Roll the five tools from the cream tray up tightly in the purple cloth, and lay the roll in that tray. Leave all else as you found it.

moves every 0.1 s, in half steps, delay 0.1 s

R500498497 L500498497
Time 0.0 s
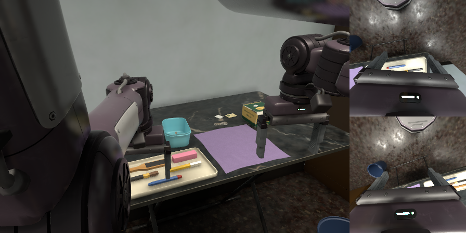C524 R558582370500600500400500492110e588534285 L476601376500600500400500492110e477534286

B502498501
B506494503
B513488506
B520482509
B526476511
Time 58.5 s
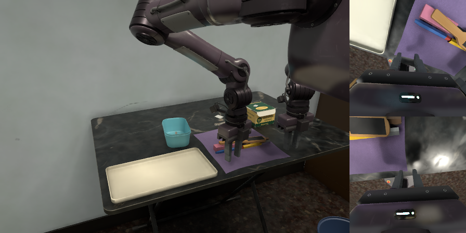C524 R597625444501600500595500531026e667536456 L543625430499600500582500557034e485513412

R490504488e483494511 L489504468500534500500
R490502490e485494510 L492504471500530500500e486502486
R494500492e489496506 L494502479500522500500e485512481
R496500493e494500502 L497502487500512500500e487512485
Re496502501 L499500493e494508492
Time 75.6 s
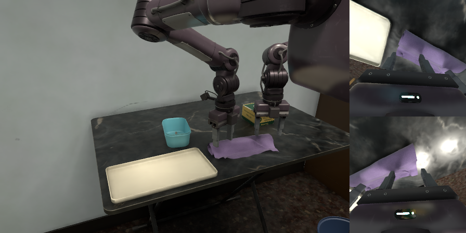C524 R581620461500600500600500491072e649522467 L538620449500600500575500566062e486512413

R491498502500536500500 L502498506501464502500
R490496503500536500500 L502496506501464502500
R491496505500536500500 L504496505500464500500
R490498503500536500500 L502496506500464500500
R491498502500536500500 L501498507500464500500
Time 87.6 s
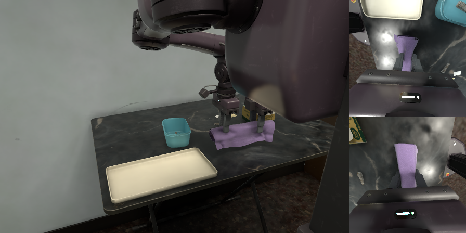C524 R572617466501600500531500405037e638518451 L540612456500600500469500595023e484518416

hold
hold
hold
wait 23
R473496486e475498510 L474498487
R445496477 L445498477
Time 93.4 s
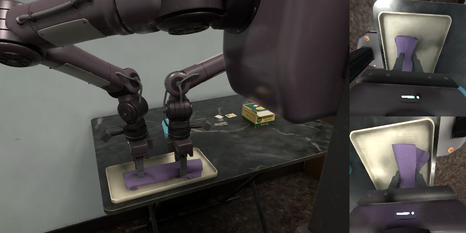C524 R499630422501600500531500405037e565530436 L468625413500600500469500595023e431513364

hold
R499476506 L501478507
R499456514 L500456516
R496450527 L494450528
R491458536 L490456539
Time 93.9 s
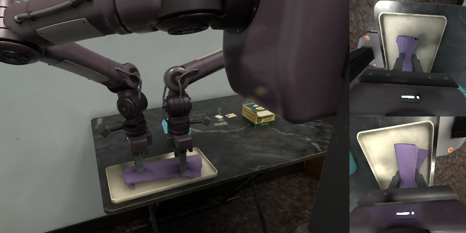C524 R499625424501600500531500405037e565528438 L467620414500600500469500595023e431512363

R482470554 L483468555e505486532
R478480565 L478482565e511490545
R480488558 L480490560e512498540
R486492543 L486492543e510502528
R495494519 L494494521e505498516
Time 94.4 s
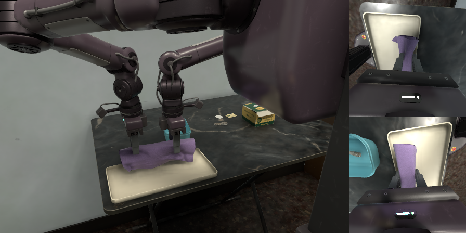C524 R494618438501600500531500405037e563522438 L462613429500600500469500595023e433509371

R501496502 L501496504
hold
hold
hold
hold
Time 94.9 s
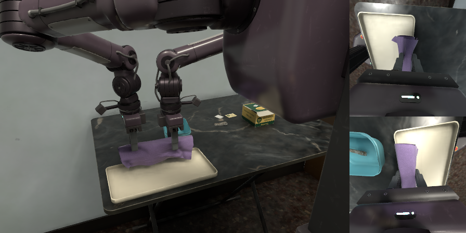C524 R493618441501600500531500405037e561522438 L461613432500600500469500595023e434509373

hold
hold
hold
hold
hold
R503498497509500505500 L505498496510500502500
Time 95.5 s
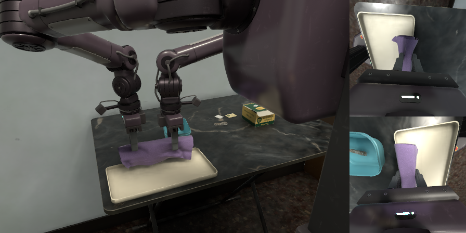C524 R493618441501600500531500405037e561522438 L461613432500600500469500595023e434509373

R503498495519500508500 L505498493521500506500
R505496491526498510500 L505498488528500508500
R505496491526498510500 L509498485528500508500
R507500486519498508500 L507498484521500506500
R509502482512500505500 L509500482512498505500
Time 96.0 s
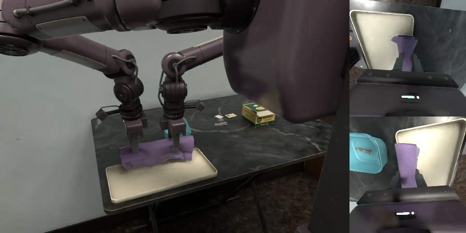C524 R494618440495598518530519407037e565522441 L462613430495598518470482594023e430509362

R511506478 L512506480
R514508473 L513508474
R514510470 L514510470
R513510469499498498500 L513512469
R513514466 L513514469499500498500
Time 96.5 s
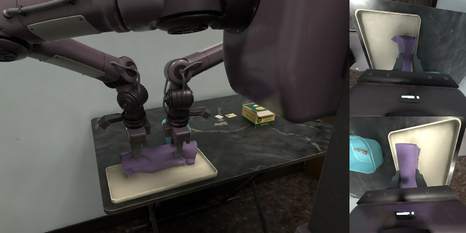C524 R496620434492597523529524408037e566524440 L465615423492597523469476592023e429510356

R515516467497500500500 L513516471497500497500
R514516470497500500500 L513516471496500498500
R513518471494498499500 L514516473
R511516473489498496500 L511516476490500498500
R509512477485500494500 L508514481485500494500e503500526
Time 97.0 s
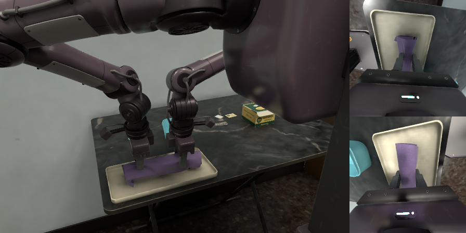C524 R499625425494598520530521407037e566528439 L468620415493598520469479593023e429511354

R508512481479500494500 L507512486481500492500
R509512482477498493500 L508512488478500492500
R509512485482498494500 L507512489482500494500
R505512488487498497500 L506512492489500496500
R504508492 L503508495494500499500
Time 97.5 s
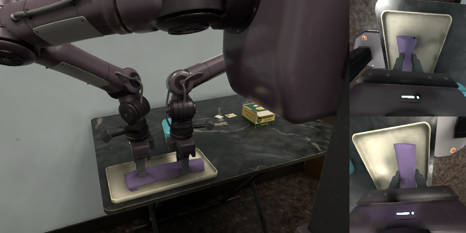C524 R501629421500600503531503405037e567531437 L469624411499600503469497595022e431512361

hold
R503498497500500500500
hold
hold
hold
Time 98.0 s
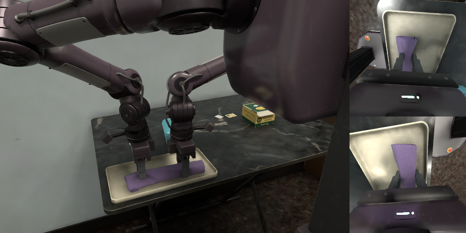C524 R501630420500600500531500405037e567532437 L469625411500600500469500595022e431513363

hold
hold
hold
hold
hold
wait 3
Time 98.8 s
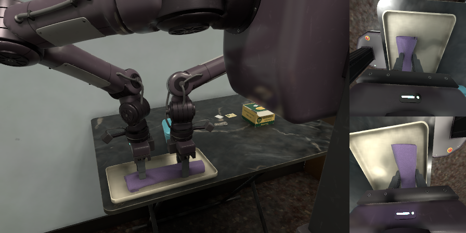C524 R501630420500600500531500405037e567532437 L469625411500600500469500595022e431513363

hold
hold
R502500499500500500525 L503500497500500500535
hold
hold
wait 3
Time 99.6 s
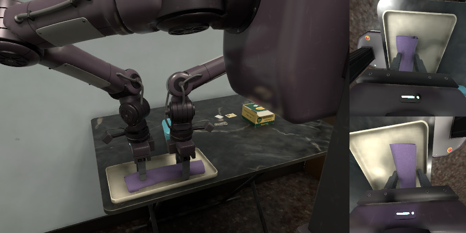C524 R501630420500600500531500405060e567532437 L469625411500600500469500595042e431513363

hold
hold
R503490500 L502492499
R503470500 L502472499
R503454497 L502454499
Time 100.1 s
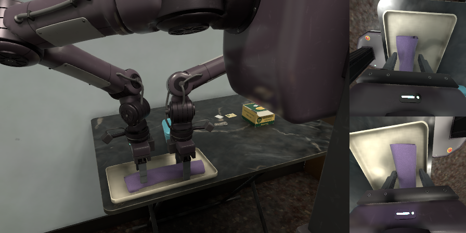C524 R501630420500600500531500405062e567531437 L469625411500600500469500595057e431513362

R503448495e499472514 L503446497
R503444495e497466515 L503442495
R507436489e493452516 L505436488
R507434484e490442516 L507436484
R507446484e488446510 L509446485
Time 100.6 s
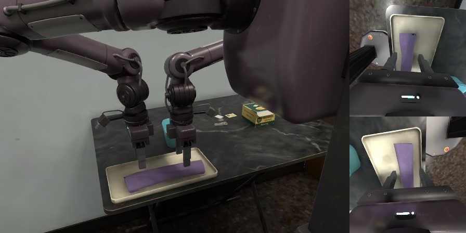C524 R501615419500600500531500405062e567523442 L470610409500600500469500595057e429507357

R508464488e492462506 L507464489
R506482495e497482503 L503482495
hold
hold
hold
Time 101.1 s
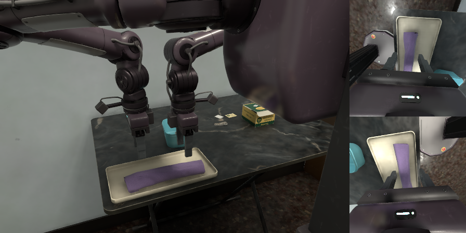C524 R502606416500600500531500405062e566514444 L470601407500600500469500595057e428504354

hold
hold
R504498499 L504498499
hold
L504500499
hold
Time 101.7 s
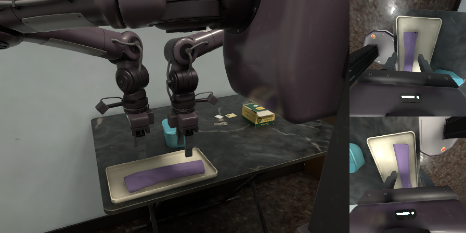C524 R503606416500600500531500405062e566514444 L471601407500600500469500595057e428504354

hold
hold
hold
hold
hold
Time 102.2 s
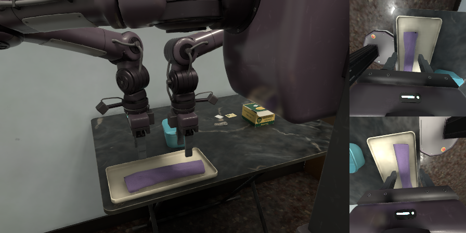C524 R503606416500600500531500405062e566514444 L471602407500600500469500595057e428504354

hold
hold
hold
hold
hold
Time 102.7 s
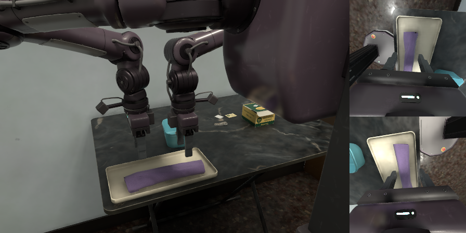C524 R503606416500600500531500405062e566514444 L471602407500600500469500595057e428504354

done
